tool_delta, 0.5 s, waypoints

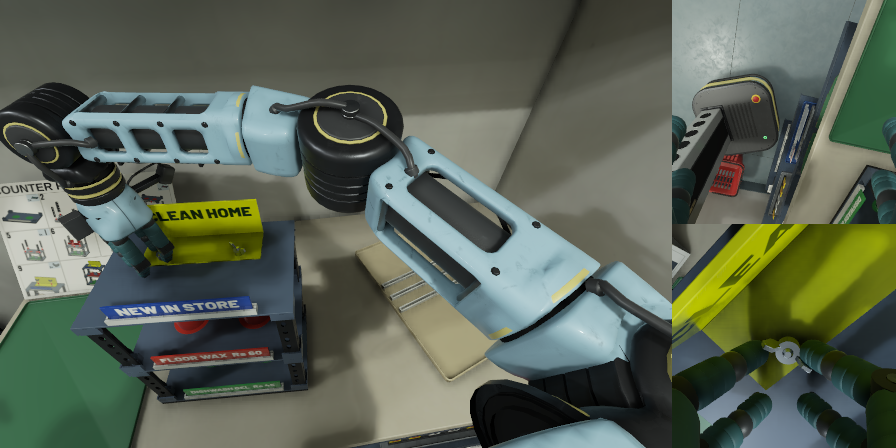R -290 372 309, 0 100 4, 81 3 -59, 18, tips 19 -17 131, 19 17 132, -19 16 131, -19 -16 131. L -487 455 -57, 8 100 3, -38 0 93, 112, tips 19 66 131, 19 -66 131, -19 -66 131, -19 66 131. Base. Head -32 44. Camera 1576, 0 70 72, 100 0 0

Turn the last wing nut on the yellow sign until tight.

R508487497525510609497t500501500i500499499r500500500 L500500500501500500500t500500500i500500500m500499500r500500500 B500499500
